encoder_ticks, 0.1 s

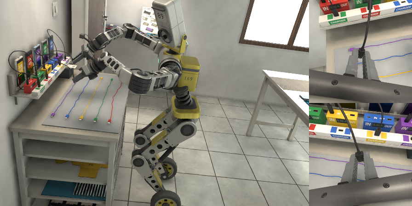R joints 108 17 -100 87 -117 68 57, 603 -18 230, 73 7 -68, 27 -94 20, 15. L joints 108 61 -100 119 -121 62 42, 534 226 215, 75 -9 -65, -32 -92 -24, 11. Torso joints 292. Base. Camera 194 1541 792, -5 -89 -45, -99 0 13
3276,2245,915,3042,715,2824,2700,15,3281,2745,907,3398,675,2750,2522,11,292,0,0,2048

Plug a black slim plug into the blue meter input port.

3263,2187,919,2969,641,2807,2786,0,3262,2738,928,3375,605,2730,2623,0,292,0,0,2048
